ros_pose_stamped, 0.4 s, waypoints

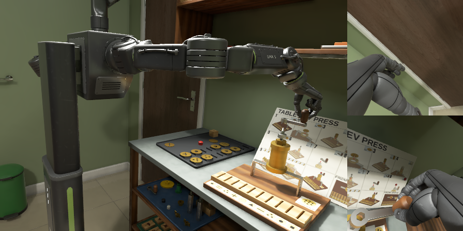R 513 -594 1148, 12 2 -99, 79 -60 9, 16, tips 13 25 104, 19 52 105, 5 54 105, -8 36 47, -18 35 43. L 294 608 1241, 31 14 -94, -85 -40 -34, 81, tips 13 10 103, 18 -89 104, 3 -90 105, -11 -90 102, -24 -88 86. Base. Camera -287 -917 1304, 60 76 -24, 79 -60 6
right_pose: {position: {x: 0.5130, y: -0.5944, z: 1.1480}, orientation: {x: 0.894, y: 0.444, z: 0.060, w: 0.019}}
right_gripper: {position: 0.0155}
right_thumb: {thumb_x: 0.0128, thumb_y: 0.0247, thumb_z: 0.1042}
right_index: {index_x: 0.0195, index_y: 0.0521, index_z: 0.1048}
right_middle: {middle_x: 0.0047, middle_y: 0.0536, middle_z: 0.1049}
right_ring: {ring_x: -0.0082, ring_y: 0.0359, ring_z: 0.0469}
right_little: {little_x: -0.0183, little_y: 0.0347, little_z: 0.0428}
left_pose: {position: {x: 0.2938, y: 0.6077, z: 1.2414}, orientation: {x: -0.830, y: 0.530, z: -0.093, w: 0.145}}
left_gripper: {position: 0.0806}
left_thumb: {thumb_x: 0.0126, thumb_y: 0.0104, thumb_z: 0.1033}
left_index: {index_x: 0.0177, index_y: -0.0891, index_z: 0.1042}
left_middle: {middle_x: 0.0033, middle_y: -0.0896, middle_z: 0.1052}
left_ring: {ring_x: -0.0105, ring_y: -0.0901, ring_z: 0.1021}
left_little: {little_x: -0.0237, little_y: -0.0879, little_z: 0.0857}
base: {forward: 0.0000, left: 0.0000, turn_left: 0.000}

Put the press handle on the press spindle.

right_pose: {position: {x: 0.5129, y: -0.5943, z: 1.1244}, orientation: {x: 0.892, y: 0.448, z: 0.054, w: 0.022}}
right_gripper: {position: 0.0005}
right_thumb: {thumb_x: 0.0140, thumb_y: 0.0417, thumb_z: 0.0986}
right_index: {index_x: 0.0182, index_y: 0.0438, index_z: 0.1019}
right_middle: {middle_x: 0.0052, middle_y: 0.0446, middle_z: 0.1010}
right_ring: {ring_x: -0.0082, ring_y: 0.0356, ring_z: 0.0470}
right_little: {little_x: -0.0177, little_y: 0.0340, little_z: 0.0435}
left_pose: {position: {x: 0.2937, y: 0.6076, z: 1.2414}, orientation: {x: -0.831, y: 0.530, z: -0.093, w: 0.145}}
base: {forward: 0.0000, left: -0.0002, turn_left: 0.000}
